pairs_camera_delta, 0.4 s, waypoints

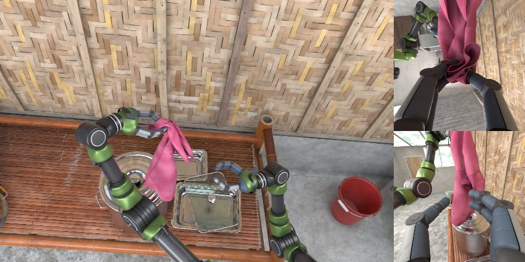R 81 161 1324, -96 -27 0, 22 -77 60, 35, tips 0 -27 146, 12 26 147, -12 26 146. L -120 -15 1178, 89 16 43, -1 -92 39, 0, tips 0 7 145, 12 -8 148, -12 -8 149. Camera 1783, 7 -59 -80

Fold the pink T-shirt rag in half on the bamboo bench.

R: position x=+0 y=+0 z=+0 grip=-1 thumb thumb_x=+0 thumb_y=-1 thumb_z=+0 index index_x=+0 index_y=+1 index_z=+0 middle middle_x=+0 middle_y=+0 middle_z=+0 | L: position x=+0 y=+0 z=+0 thumb thumb_x=+0 thumb_y=-29 thumb_z=-18 index index_x=+0 index_y=+26 index_z=-14 middle middle_x=+0 middle_y=+28 middle_z=-15
